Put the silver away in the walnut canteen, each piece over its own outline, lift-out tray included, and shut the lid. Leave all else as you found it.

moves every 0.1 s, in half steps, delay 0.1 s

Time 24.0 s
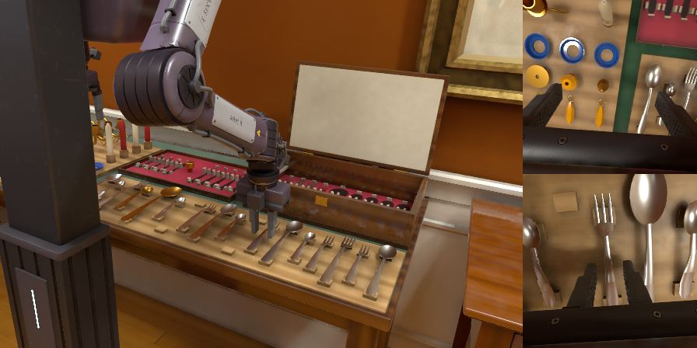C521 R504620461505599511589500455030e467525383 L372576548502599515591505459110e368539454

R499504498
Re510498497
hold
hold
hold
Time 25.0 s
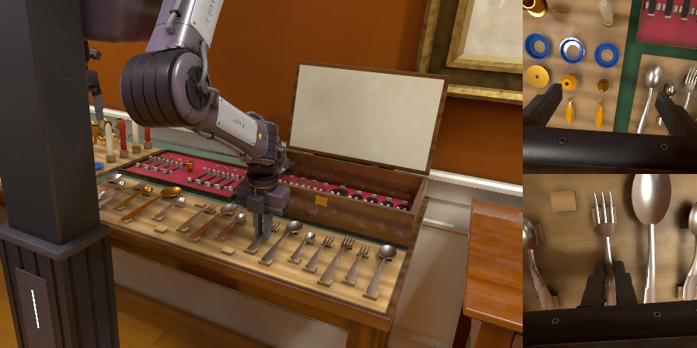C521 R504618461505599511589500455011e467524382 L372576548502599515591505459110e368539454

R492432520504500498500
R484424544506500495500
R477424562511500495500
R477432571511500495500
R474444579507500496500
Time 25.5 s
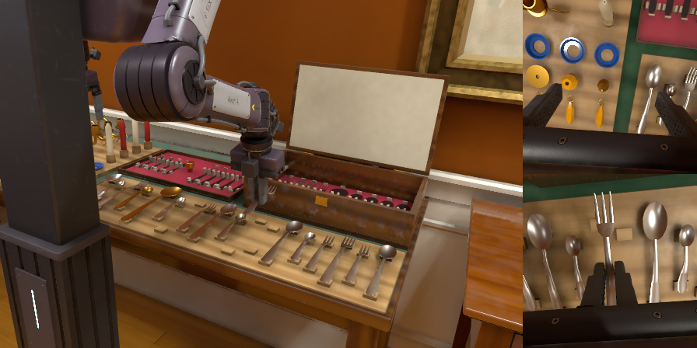C521 R499599474509598518589500455011e470523381 L372576548502599515591505459110e368539454

R470458584504500498500
R468478589
R467496592503500501500
R464504595
R462506594
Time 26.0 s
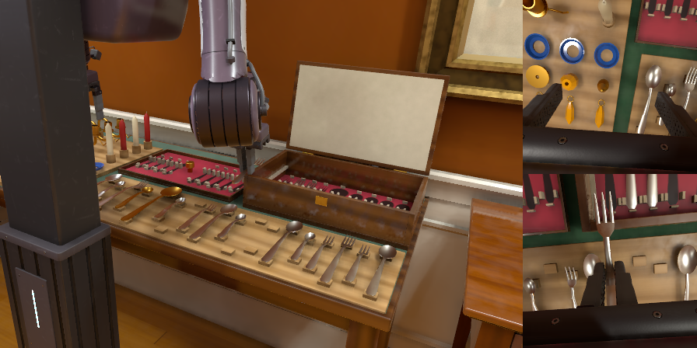C521 R491594500510597520589500455011e488536398 L372576548502599515591505459110e368539454

R463510594501498502500
R463516592
R462524590500500504500
R465532588497500504500
R467538583493500504500
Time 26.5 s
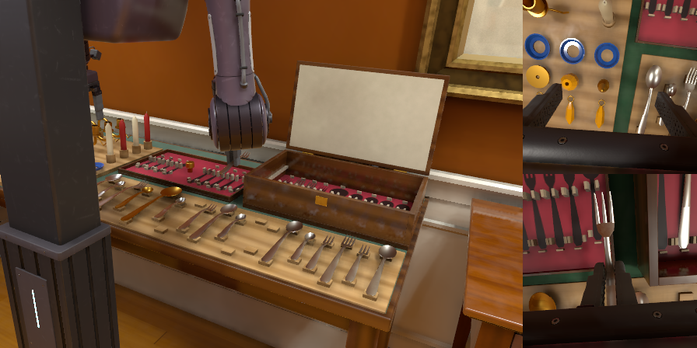C521 R481600526508598518589501455011e488544426 L372576548502599515591505459110e368539454

R468542580491500504500
R467542583491498504500
R468538580494498501500
R475528563496500502500
R484518544
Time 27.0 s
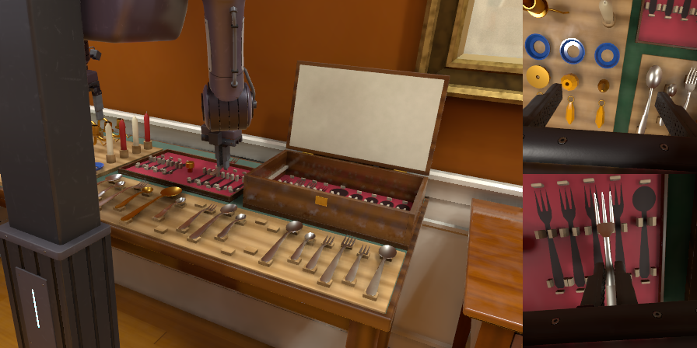C521 R472611548506599511590500456011e481542453 L372576549502599515591505459110e369539454

R492508520
R499502503502500499500
R501498497
hold
R502502499
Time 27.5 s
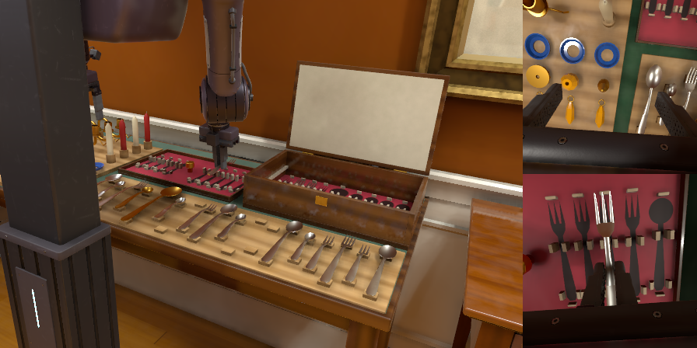C521 R471612551506599511590500456011e480541457 L372576548502599515591505459110e369539454

R503524501
R503544501
R502540499
R501526497
R501516497
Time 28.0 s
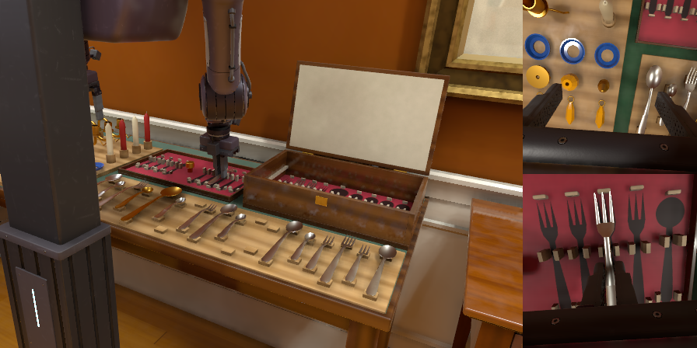C521 R472621552506599511590500456011e480540459 L372576549502599515591505459110e369539454

R501510497500500500508
R501504497
R501502497
hold
hold
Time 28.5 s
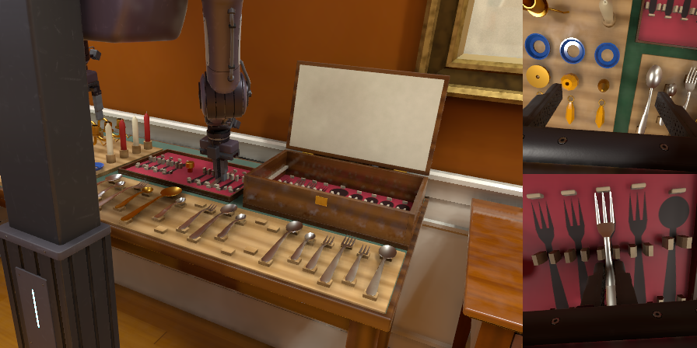C521 R472623551506599510590500456018e479540460 L372576548502599515591505459110e369539454

hold
hold
hold
R501476497
R497452495500500500511
R478446477
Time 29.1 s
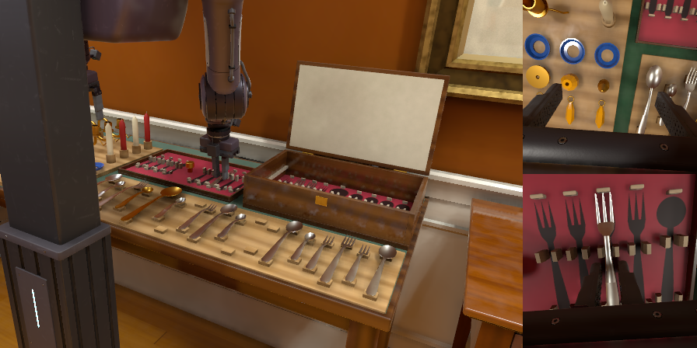C521 R471618551506599511590500456019e480540458 L372576549502599515591505459110e369539454

R456454459502500499500
R437472444503500501500
R426488436503502501500
R422494431504502503500
R422494431
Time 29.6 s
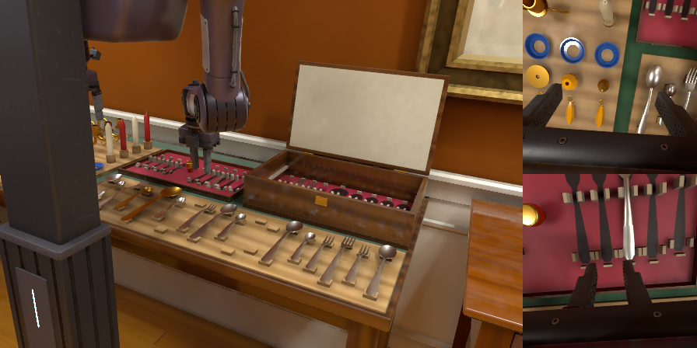C521 R454611537505599513589502455030e480544445 L372576548502599515591505459110e369539454

R422494431499500503500
R422494431
R423496429496500500500
R424498430491500495500
R424496430488500493500
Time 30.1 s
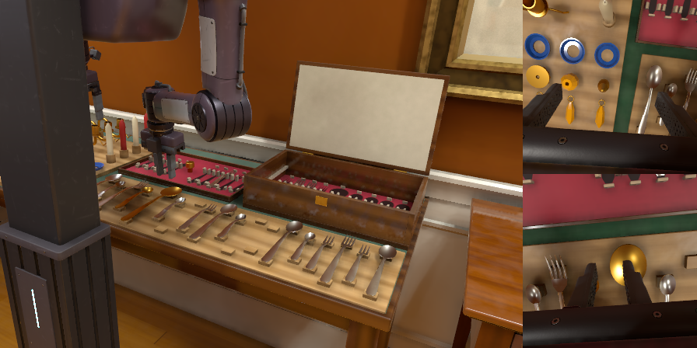C521 R432610518505599510589500455030e480545440 L372576548502599515591505459110e368539454

R426496431486500494500
R441498444488500495500
R459498458493500495500
R480498477
R494498492498500501500
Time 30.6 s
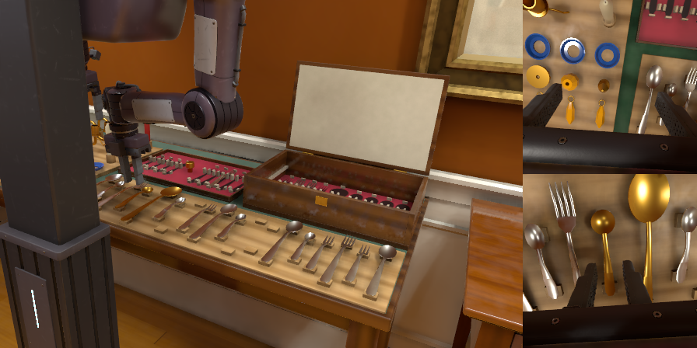C521 R418609505511599501589491455030e476544443 L372576548502599515591505459110e368539454

R501498497
hold
R501504497
R501526497
R501546497
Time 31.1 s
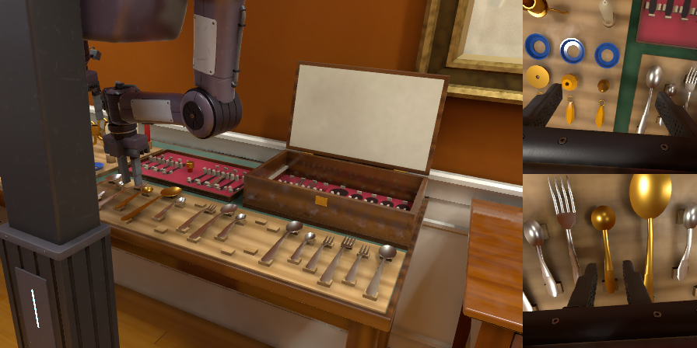C521 R418611505510599501589491455030e475544442 L372576548502599515591505459110e368539454

R501548497
R501538497500500500479
R501520497
R501506497
hold
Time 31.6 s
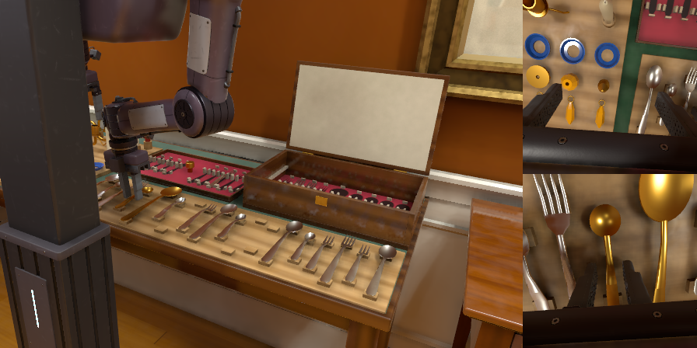C521 R418620505510599500589491455030e472544442 L372576548502599515591505459110e368539454

hold
R502500499
hold
hold
R501500497500500500497
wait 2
R501476497501500502500
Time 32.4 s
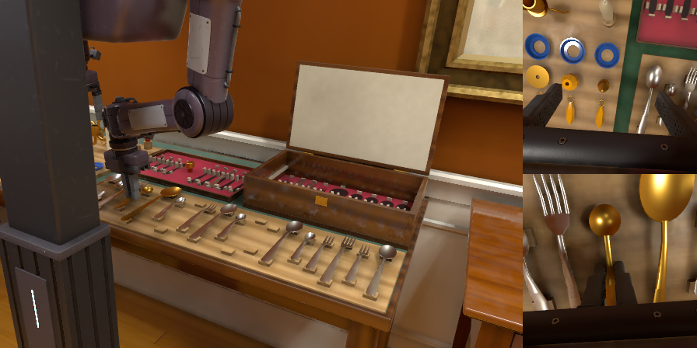C521 R418620505510599500589491455010e472544442 L372576548502599515591505459110e368539454

R504452500
R525446515504500505500
R549456527508500507500
R569474537508500507500
R582490545507500505500
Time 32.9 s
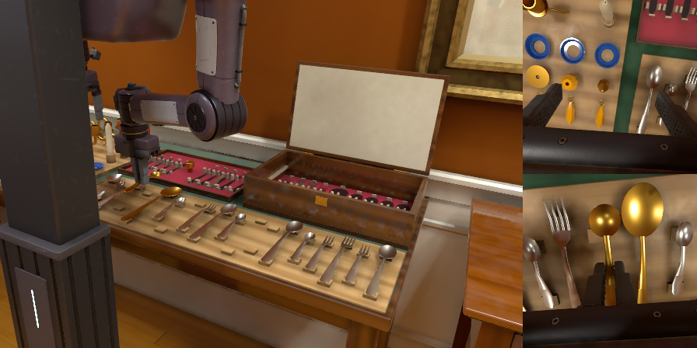C521 R427609511506600505589497455010e480545438 L372576548502599515591505459110e368539454

R588500548
R590504547
R588504548498500496500
R590504547
R590502547498500496500
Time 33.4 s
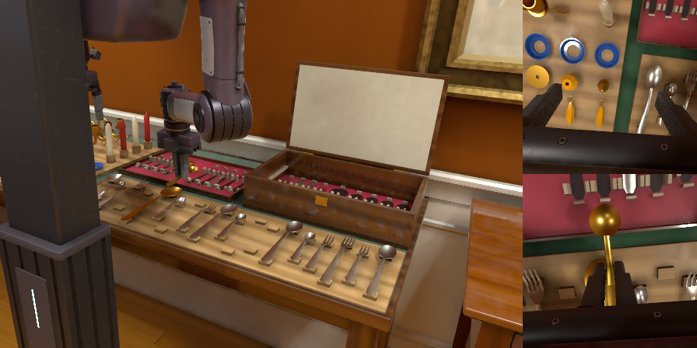C521 R452610525506600506589498455010e481545438 L372576549502599515591505459110e369539454

R591504545497500495500
R589504546497500495500
R590504547496500495500
R589504546496500495500
R585504543
